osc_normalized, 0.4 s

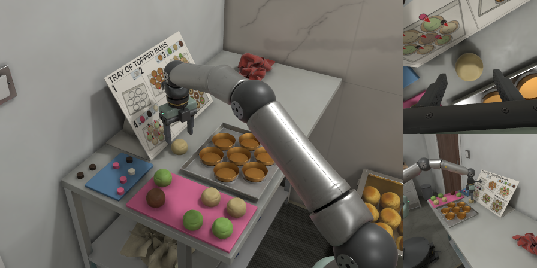R 701 -202 67, 0 -1 -100, -28 -96 1, 73. Base. Camera -30 603 863, 50 -63 -59, -78 -62 0

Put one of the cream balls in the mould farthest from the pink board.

[0.005, 0.005, -0.035, 0.005, 0.008, -0.002, -0.34, 0.000, 0.000, 0.000]
